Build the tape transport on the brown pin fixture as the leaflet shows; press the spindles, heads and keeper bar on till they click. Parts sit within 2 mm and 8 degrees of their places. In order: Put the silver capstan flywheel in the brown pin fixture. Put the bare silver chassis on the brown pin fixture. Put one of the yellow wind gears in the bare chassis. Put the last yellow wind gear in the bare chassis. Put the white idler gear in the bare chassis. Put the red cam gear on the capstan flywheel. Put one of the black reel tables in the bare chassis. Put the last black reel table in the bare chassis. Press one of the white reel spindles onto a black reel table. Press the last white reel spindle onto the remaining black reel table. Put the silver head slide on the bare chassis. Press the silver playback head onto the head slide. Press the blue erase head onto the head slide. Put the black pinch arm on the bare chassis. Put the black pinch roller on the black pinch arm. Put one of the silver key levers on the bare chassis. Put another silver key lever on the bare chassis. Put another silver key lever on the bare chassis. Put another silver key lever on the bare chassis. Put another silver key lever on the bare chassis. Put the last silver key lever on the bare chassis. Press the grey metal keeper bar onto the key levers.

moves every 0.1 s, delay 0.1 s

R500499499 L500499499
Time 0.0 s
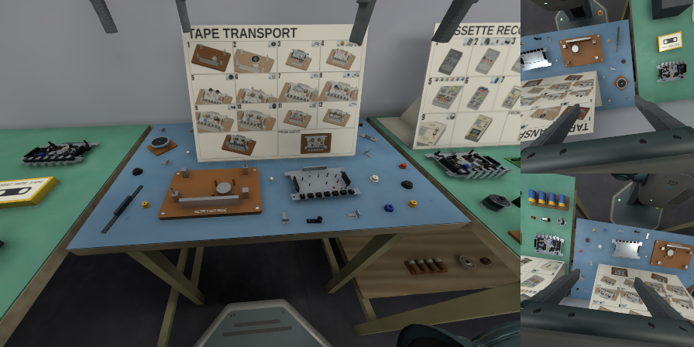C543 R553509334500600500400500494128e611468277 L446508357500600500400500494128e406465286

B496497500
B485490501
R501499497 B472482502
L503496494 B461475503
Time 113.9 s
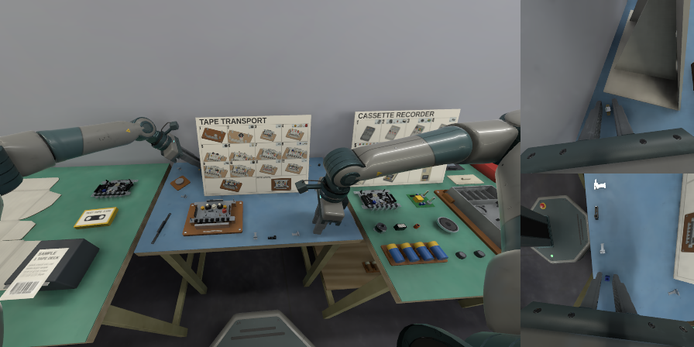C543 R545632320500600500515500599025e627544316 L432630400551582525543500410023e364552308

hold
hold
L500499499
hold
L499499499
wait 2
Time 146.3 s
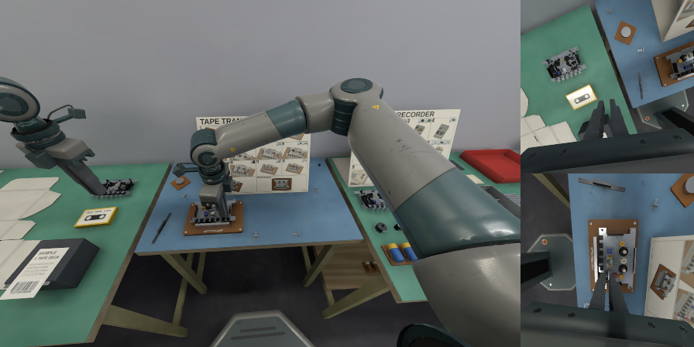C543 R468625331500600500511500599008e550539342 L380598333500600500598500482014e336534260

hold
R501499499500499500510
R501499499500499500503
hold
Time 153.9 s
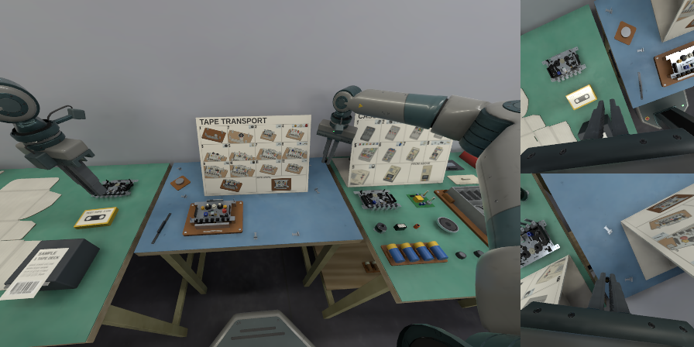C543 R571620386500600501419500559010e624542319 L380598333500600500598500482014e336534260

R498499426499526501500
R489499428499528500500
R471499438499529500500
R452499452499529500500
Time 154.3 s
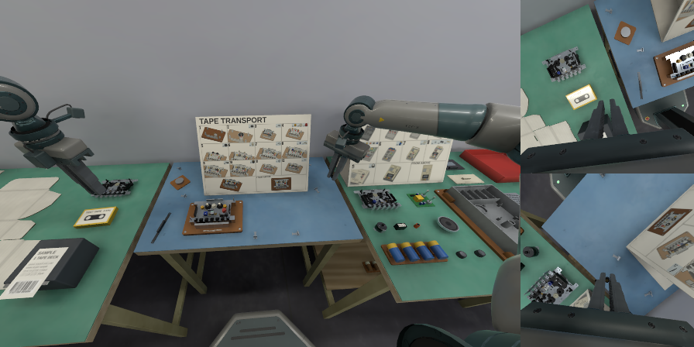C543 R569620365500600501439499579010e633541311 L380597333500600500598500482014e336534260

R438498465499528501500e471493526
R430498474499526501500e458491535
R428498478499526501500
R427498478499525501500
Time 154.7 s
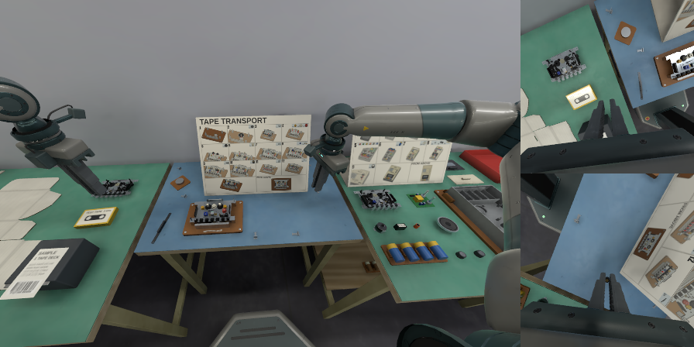C543 R544620352500600500472500596010e622538320 L380598333500600500598500482014e336534260

R428498478500525501500
R428498478500525501500
R428498479500526500500e434495531
R428498479500526500500e433493527
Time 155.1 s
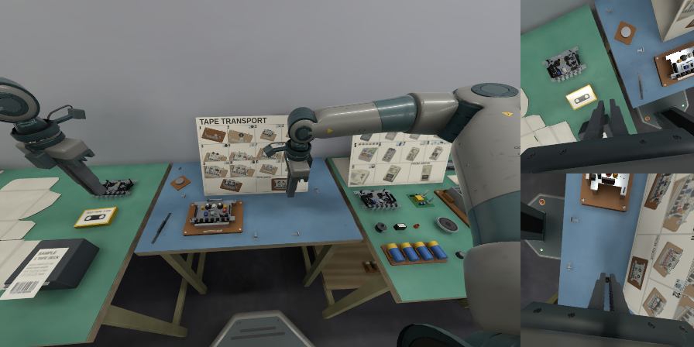C543 R519619345500600500502500600010e601537333 L380598333500600500598500482014e336534260

R428497479500526501500e430495523
R428498479501525501500e430498519
R429498479501525501500e429499515
R429498479501525501500e426497510
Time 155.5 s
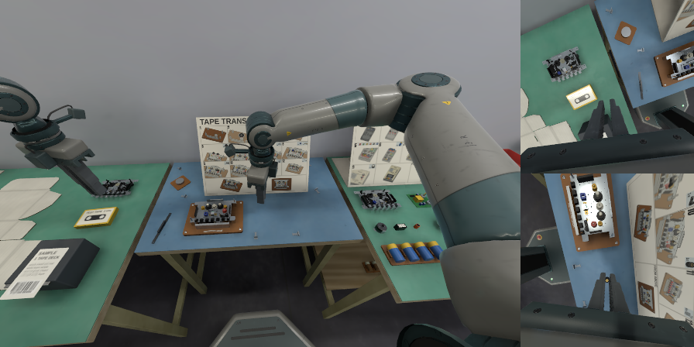C543 R497619339501600500529500596010e583536339 L380598333500600500598500482014e336534260

R430498480500525501500
R434498481500524501500
R446500484500519501500
R460503488501514501500
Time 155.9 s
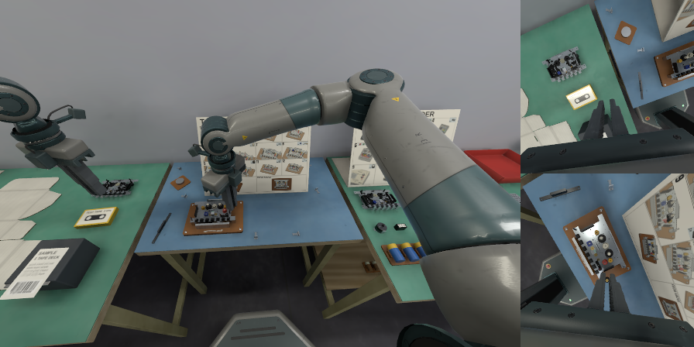C543 R473619333501600500555500583010e558534342 L380598333500600500598500482014e337534260

R478508492501508501500
R491512496
R499511499
hold
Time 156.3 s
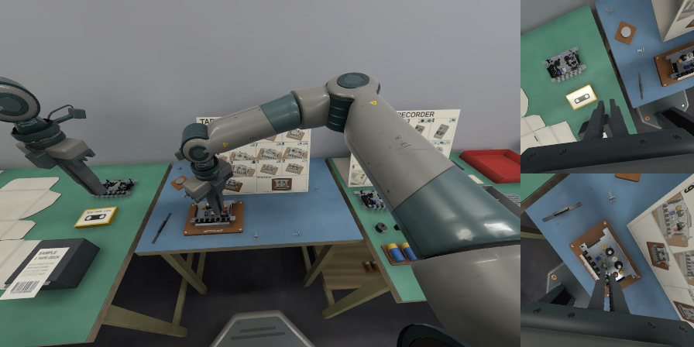C543 R465622331500600500563500577010e547536342 L380598333500600500598500482014e337534260

R501501499
hold
hold
hold
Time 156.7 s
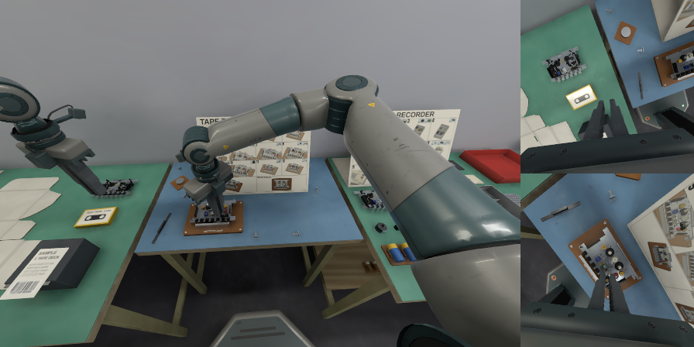C543 R464623331500600500563500577010e547537342 L380598333500600500598500482014e337534260

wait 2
R501500500
R501501500
R502502500
R502503500
R501503500
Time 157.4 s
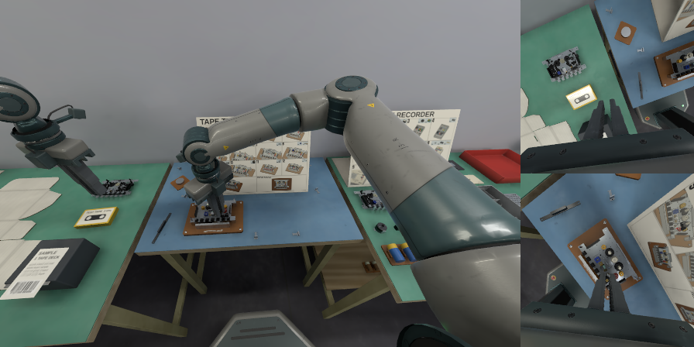C543 R465624331500600500563500578010e547538342 L380598333500600500598500482014e337534260

R501504499
R501504499
R501504499
R501503499
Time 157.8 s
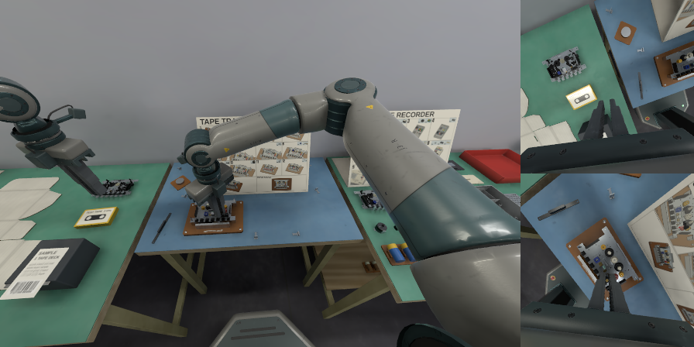C543 R465625331500600500563500578010e547539342 L380598333500600500598500482014e337534260

hold
hold
hold
R501499499500501500510
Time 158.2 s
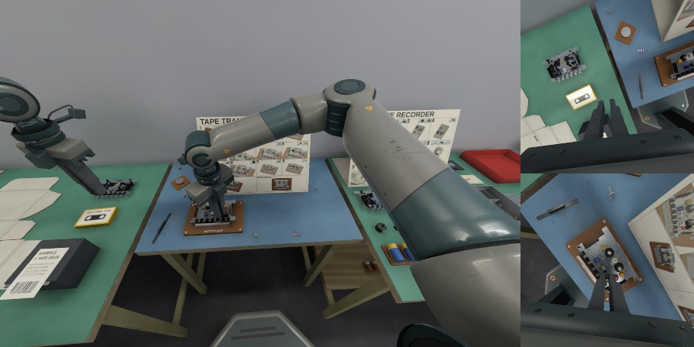C543 R465626331500600500563500578010e547539342 L380598333500600500598500482014e337534260

R501499499500501500504
R501499500500500500500
hold
hold
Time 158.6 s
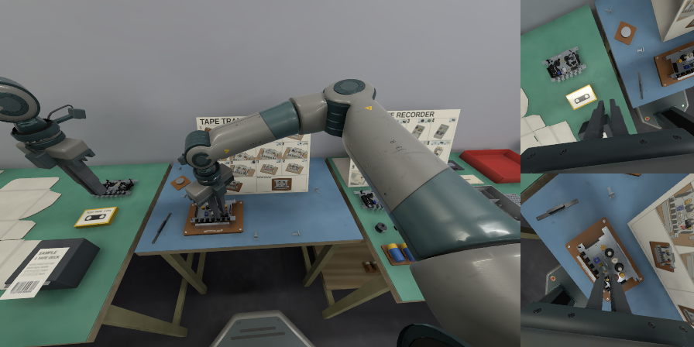C543 R465626331500600500563500577014e547539342 L380598333500600500598500482014e337534260

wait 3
R501488498
R505478497500497500500
R519475489500487500500
R536481480500476500500
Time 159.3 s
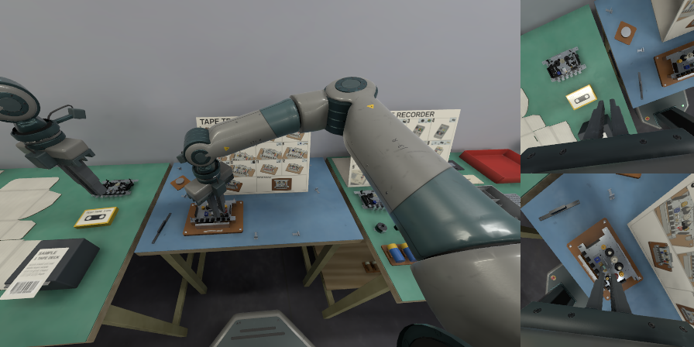C543 R465622331500600500562500579014e549536342 L380598333500600500598500482014e337534260

R550490472500466500500
R556496468499462500500e546496500
R555502468499462500500e545500499
R549508472499465500500e538504498
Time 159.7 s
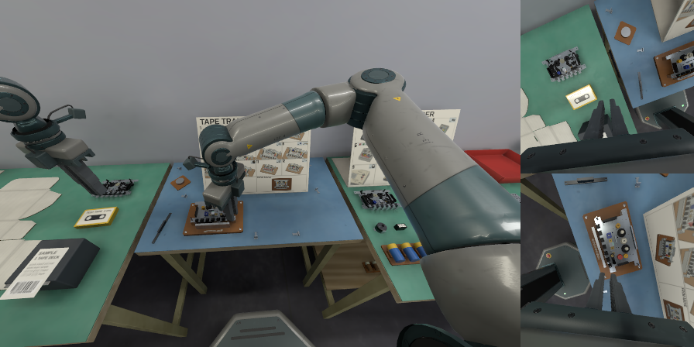C543 R479618323500600501532499595014e560534342 L380598333500600500598500482014e336534260

R536515479499474499500e527511500
R522520487499484499500
R511522493
R504521497
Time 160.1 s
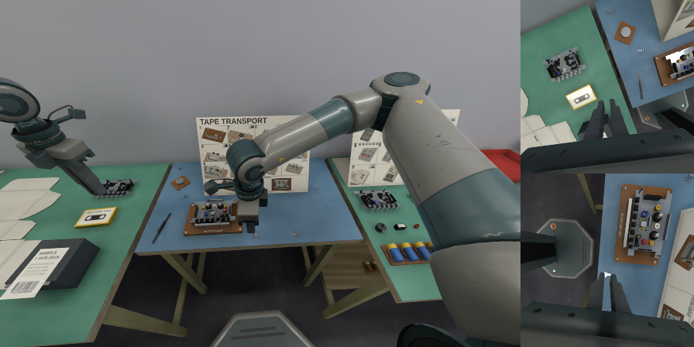C543 R492623315500600500499500600014e571537342 L380598333500600500598500482014e336534260

R502519498
R501517499
R501512499
hold
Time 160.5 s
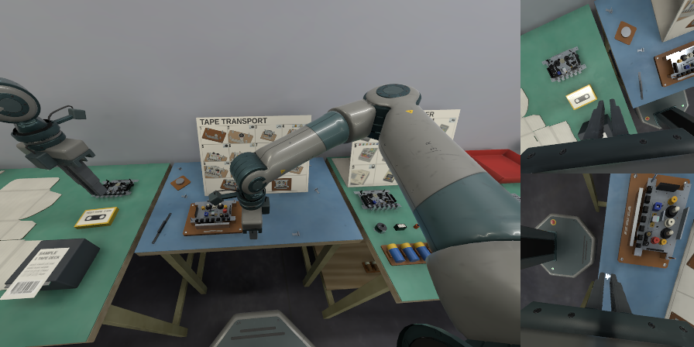C543 R493630315500600499497501600014e571542342 L380598333500600500598500482014e336534260

hold
hold
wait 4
R501505500501500500496
R501511500
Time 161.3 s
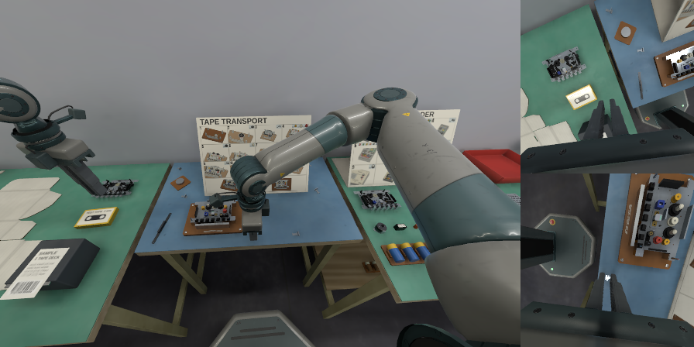C543 R493632315500600500497500600014e571544342 L380598333500600500598500482014e336534260

R501511500
hold
hold
hold
